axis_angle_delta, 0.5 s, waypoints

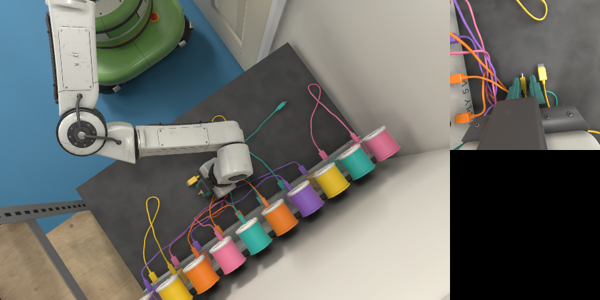R 845 -92 19, 0 -44 -90, -100 0 0, 21. Base. Camera 877 -49 1124, -8 6 -100, 58 81 0

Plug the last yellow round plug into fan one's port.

position: 0.2 0.3 -0.2; rotation: -0.99 0.01 -0.11 3.8; gripper: 0.0
base: 0.0 0.0 0.0
